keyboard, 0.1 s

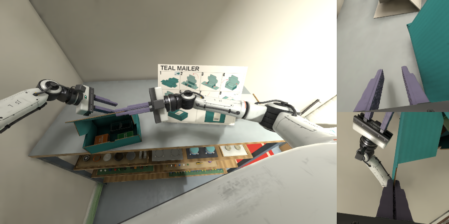R -175 304 266, -97 1 -25, 19 66 -73, 2. L -294 449 422, 54 76 37, 24 28 -93, 40. Base. Head -20 49. Camera 1317, 0 75 66, 100 0 0

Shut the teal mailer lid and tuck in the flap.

R> x2 L> d1 s5
